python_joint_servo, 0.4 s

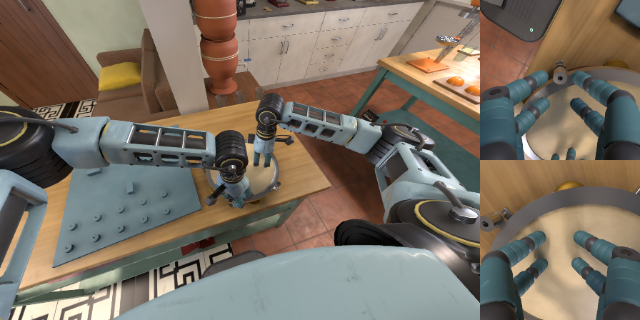R joints 59 53 -66 113 -108 95 79, 432 -204 58, 0 0 -100, -92 40 0, 30, tips 19 -23 131, 19 23 131, -19 22 131, -19 -23 131. L joints 98 4 -105 106 -87 74 133, 319 -66 70, 0 0 -100, 84 54 0, 25, tips 18 21 131, 19 -21 131, -19 -21 131, -19 21 131. Torso joints 677. Base. Head -18 54. Camera 121 -23 547, 55 -17 -81, -30 -95 0
right.servo_j([1.031, 0.919, -1.155, 1.970, -1.877, 1.663, 1.377])
right.gripper.move(0.030)
right.move_thumb(0.019, -0.023, 0.131)
right.move_index(0.019, 0.023, 0.131)
right.move_middle(-0.019, 0.022, 0.131)
right.move_ring(-0.019, -0.023, 0.131)
left.servo_j([1.705, 0.070, -1.839, 1.852, -1.512, 1.284, 2.323])
left.gripper.move(0.025)
left.move_thumb(0.018, 0.021, 0.131)
left.move_index(0.019, -0.021, 0.131)
left.move_middle(-0.019, -0.021, 0.131)
left.move_ring(-0.019, 0.021, 0.131)
torso.move(0.677)
base.move(0.000, 0.000, 0.000)
head.move(-0.307, 0.951)

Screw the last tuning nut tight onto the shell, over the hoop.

right.servo_j([1.025, 0.918, -1.160, 1.963, -1.882, 1.656, 1.374])
right.gripper.move(0.031)
right.move_thumb(0.019, -0.024, 0.131)
right.move_index(0.019, 0.023, 0.132)
right.move_middle(-0.019, 0.022, 0.132)
right.move_ring(-0.019, -0.023, 0.132)
left.servo_j([1.715, 0.097, -1.847, 1.853, -1.502, 1.279, 2.869])
left.gripper.move(0.026)
left.move_middle(-0.019, -0.020, 0.131)
left.move_ring(-0.019, 0.020, 0.131)
